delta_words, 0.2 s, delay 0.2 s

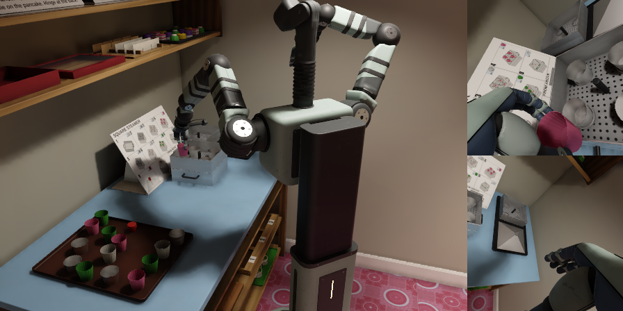R 249 345 1598, 0 100 -1, -41 1 91, 81, tips 13 -10 103, 18 89 104, 3 90 105, -11 90 102. L -237 678 1608, -1 100 0, 42 0 -91, 44, tips 12 -9 105, 20 -65 106, 5 -66 105, -9 -33 55. Base. Camera 863, -1 42 91, 100 3 0

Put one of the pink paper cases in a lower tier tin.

R right 0 L right 21 away 99 tipaway 0 close 4t500497500i500502500m500501500r500500500 B500500500
